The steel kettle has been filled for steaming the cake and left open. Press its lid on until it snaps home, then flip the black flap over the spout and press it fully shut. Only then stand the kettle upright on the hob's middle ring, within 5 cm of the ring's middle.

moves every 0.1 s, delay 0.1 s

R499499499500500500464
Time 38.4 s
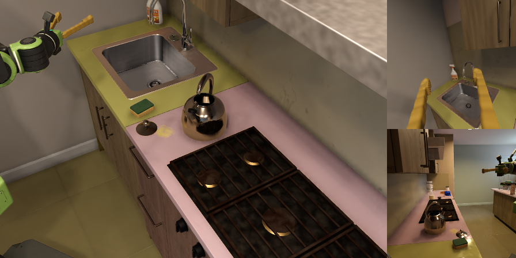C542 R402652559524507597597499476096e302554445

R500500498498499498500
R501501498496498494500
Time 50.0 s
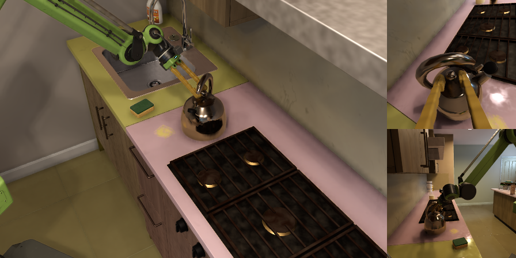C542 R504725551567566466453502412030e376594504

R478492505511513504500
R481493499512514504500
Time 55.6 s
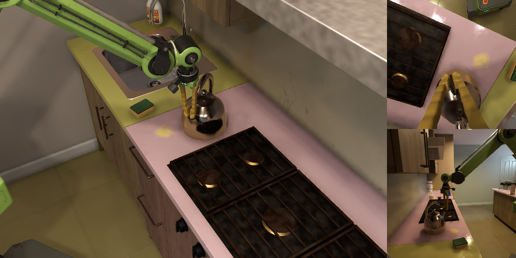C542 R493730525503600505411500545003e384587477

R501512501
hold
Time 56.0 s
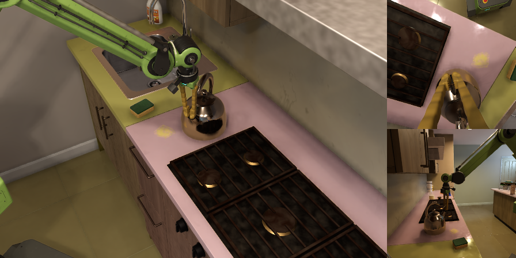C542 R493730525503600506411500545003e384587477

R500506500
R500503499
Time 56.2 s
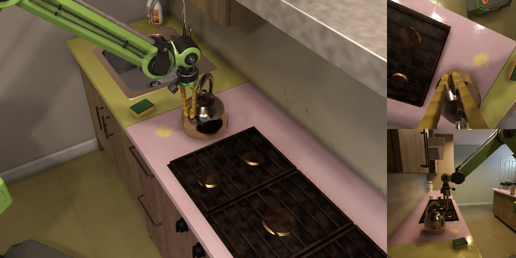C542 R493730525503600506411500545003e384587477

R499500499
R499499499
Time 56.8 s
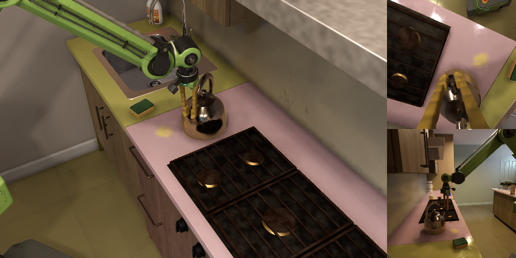C542 R493730525503600506411500545016e383587477

hold
hold
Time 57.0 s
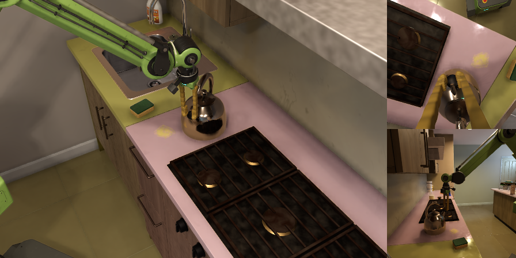C542 R493730525503600506411500545020e383587476

R499490497500499499530
R498480496
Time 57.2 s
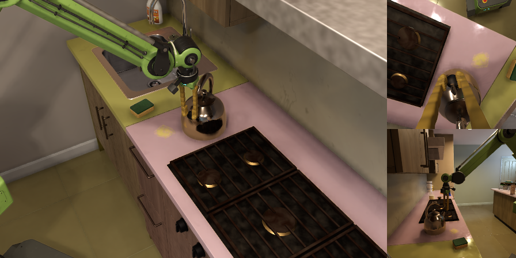C542 R493730525503600506411500545020e383587476

R498474497501500496500
R501473501501500493500
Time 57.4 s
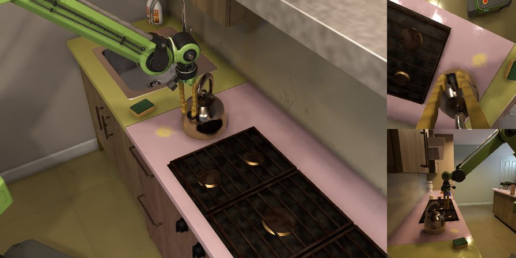C542 R492725524504600506410501544023e381584476

R504474506502499490500
R507476512502499488500
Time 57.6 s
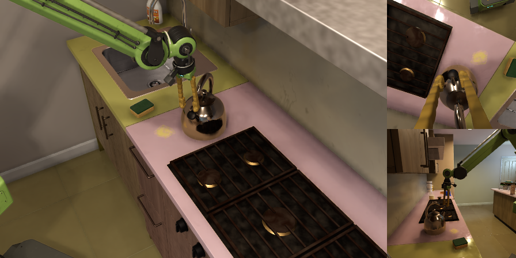C542 R493719525510599507410506544039e377581474

R511477523502499488500
R514477534502499488500
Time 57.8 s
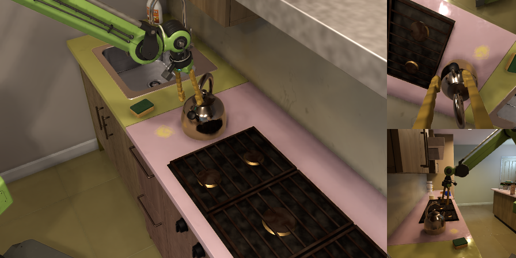C542 R494716527516598508411511544050e373578474

R516479539502499489500
R514482539502499491500
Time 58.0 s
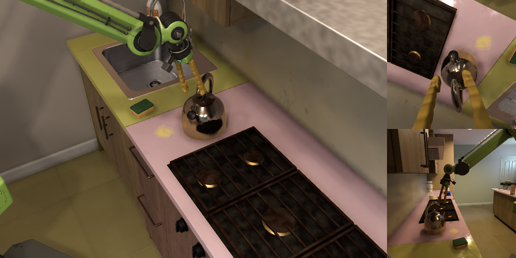C542 R498710537526596510412520543050e371577475

R511486531502500494500
R508491520502500496500
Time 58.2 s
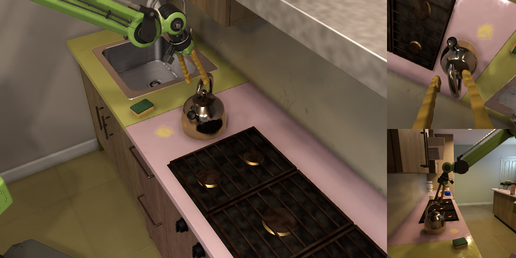C542 R501707545531594511413524543050e370577478

R504495509
hold
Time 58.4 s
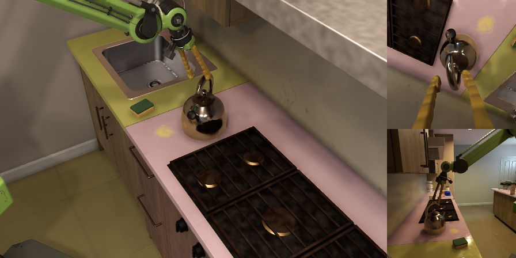C542 R502705548533594512413525543050e370578480

hold
hold
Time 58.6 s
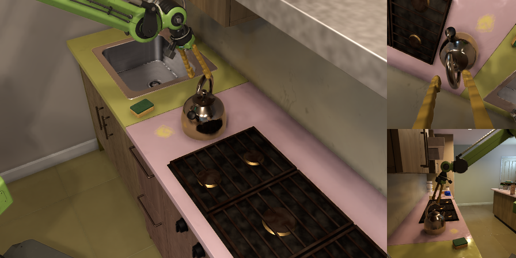C542 R502705549533593512413526543050e370578480

hold
hold
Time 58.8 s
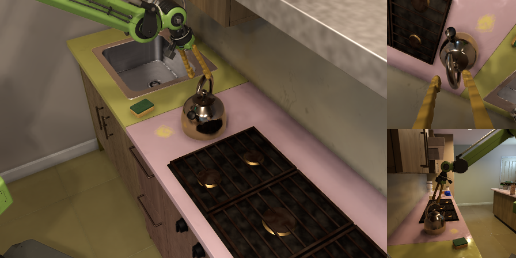C542 R502705549534593512413526543050e370578480

R502504500
R505511502500500499490
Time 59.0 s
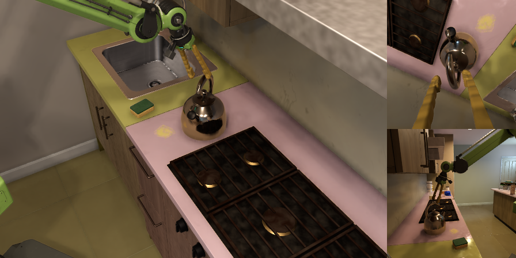C542 R502705549534593512413526543050e370578480

R507517503
R507518503
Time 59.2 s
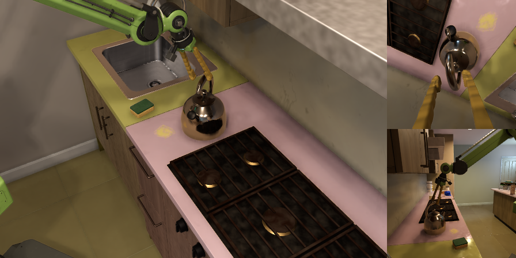C542 R504708550534593512414526543047e371579481

R506516501
R505512500
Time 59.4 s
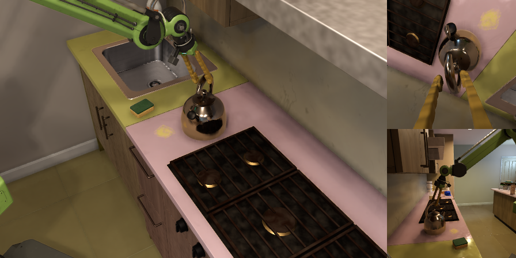C542 R505712550534593512414526543040e374581482

R502506500
hold
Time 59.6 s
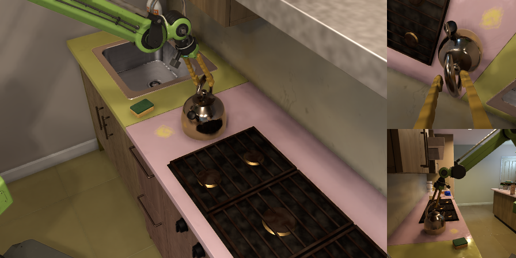C542 R506715550534593512414526543040e376583483

hold
R500499498500500500460
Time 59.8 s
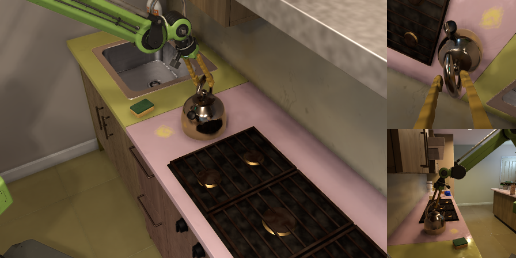C542 R506715551534593512414526543040e376583483

hold
hold
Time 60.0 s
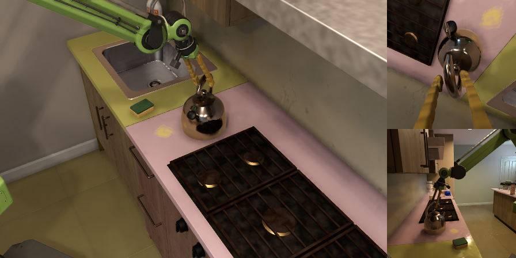C542 R506715550534593512414526543038e376583483

hold
hold
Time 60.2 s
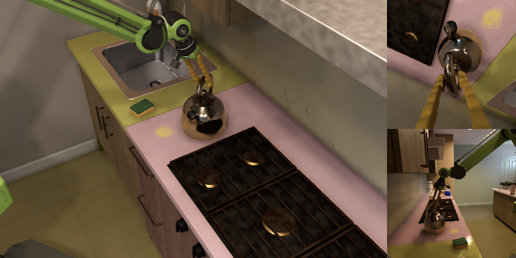C542 R506715550534593512414526543023e376583483

hold
hold
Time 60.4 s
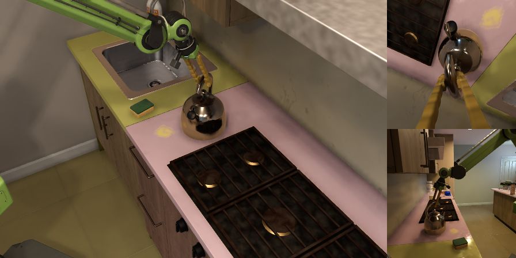C542 R506715550534593512414526543019e376583483

hold
hold
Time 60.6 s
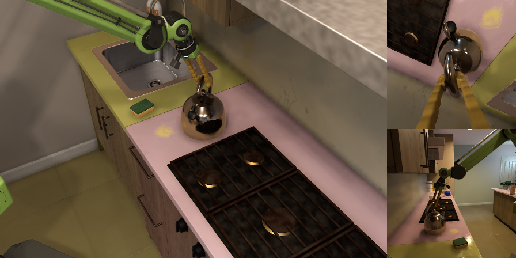C542 R506715550534593512414526543018e376583483

hold
R500490498
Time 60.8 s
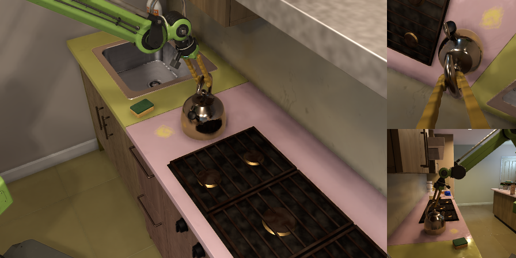C542 R506715550534593512414526543018e376583483

R501481496
R502472493
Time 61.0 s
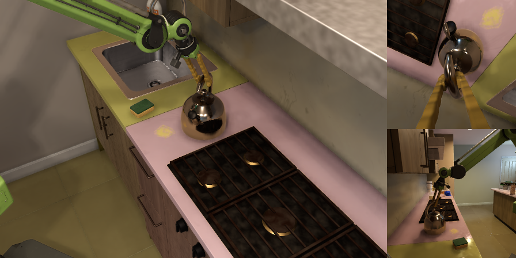C542 R507714550534593512414526543018e376583483

R502467489500501500500
R506473484
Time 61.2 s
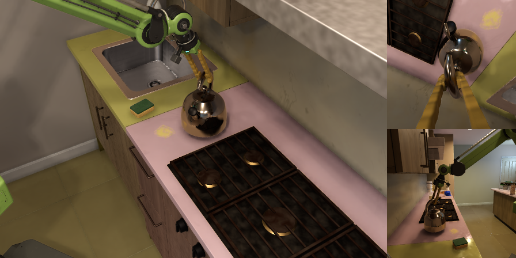C542 R507708549534593512414526543018e374581482

R510483477501502499500
R516491467501502500500
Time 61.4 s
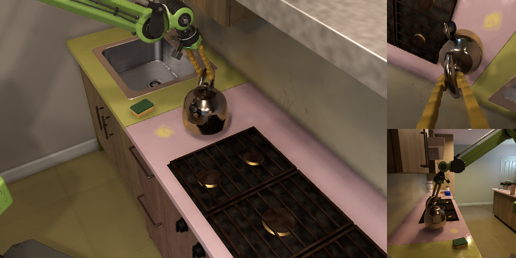C542 R509704545534593511414526544018e373579480

R520494458500503500500
R522495452499503500500
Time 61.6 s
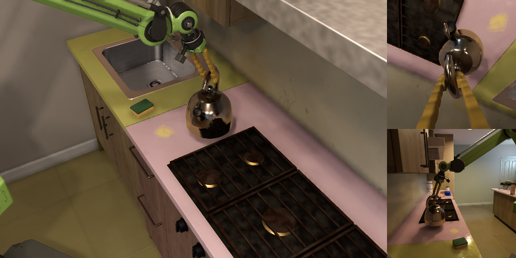C542 R513703538534593511415526545018e373579477

R524496450500504499500
R524496448500504500500
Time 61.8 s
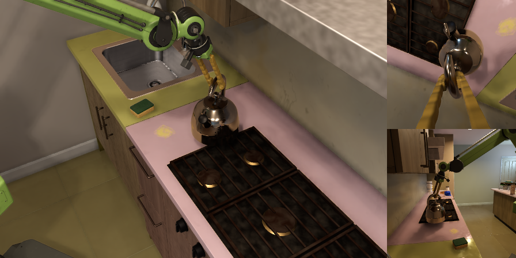C542 R518703528535593510416526547018e375580474

R524496448500504500500
R524495448500504500500
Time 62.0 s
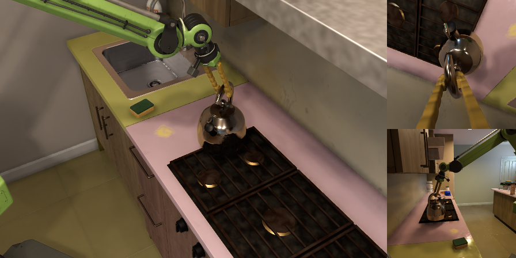C542 R522704520535593510417526549018e378580470

R524495449500504500500
R525496448500504500500
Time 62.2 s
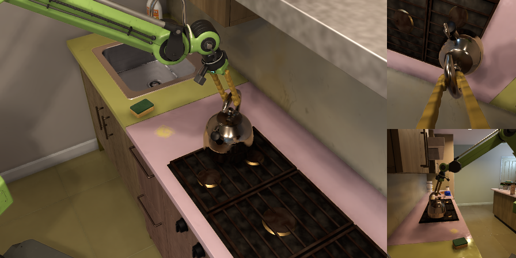C542 R528703507535593509419526552018e381582467

R524496448499503499500
R524495448500503499500
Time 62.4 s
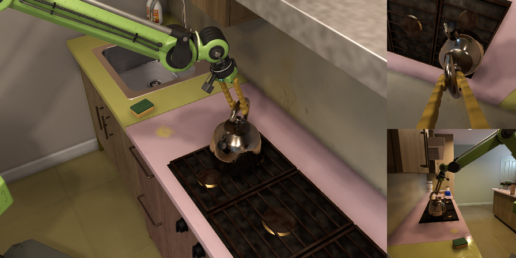C542 R534704496535593507420526554018e384583463

R524495449500504500500
R524495449500504500500
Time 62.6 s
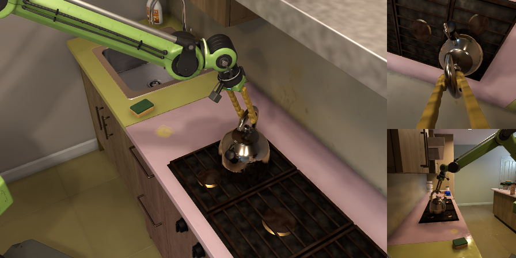C542 R539703485536593507421526556018e387585459

R524496449500504499500
R524495449500504499500
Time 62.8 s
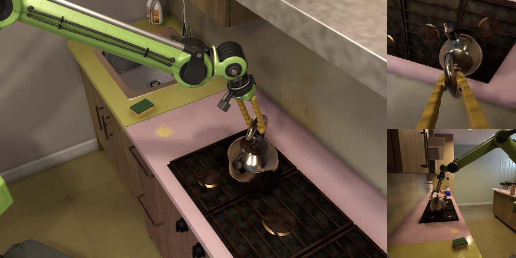C542 R545703474536593505423526558018e390588455

R524495449500504500500
R524496449500504500500
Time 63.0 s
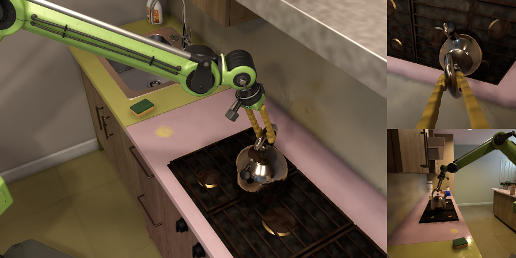C542 R549703466536593505424526560018e393591451

R523497450500503499500
R520500455499503500500
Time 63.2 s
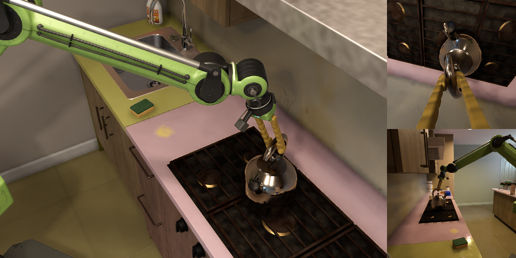C542 R555703453536593504426526562018e397594447

R517504464
R512506475
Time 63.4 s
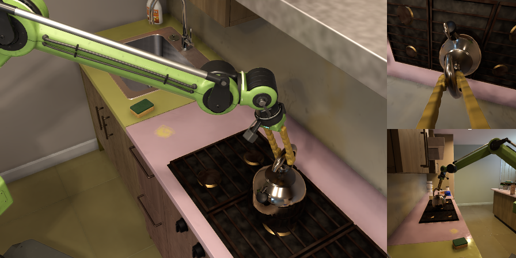C542 R560705444535593502427526564018e400598444

R506506484501501499500
R501502492
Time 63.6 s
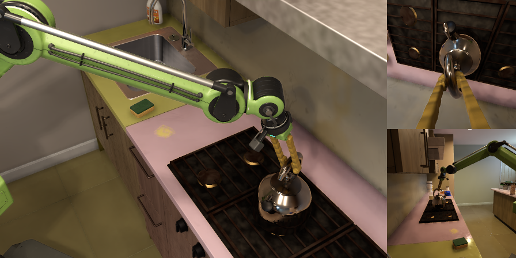C542 R563707439536593503428526564018e403602441

R499498498500500500500
hold
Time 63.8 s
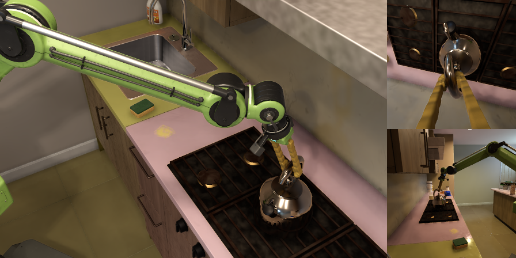C542 R563708438536593503428526564018e404603440

hold
hold
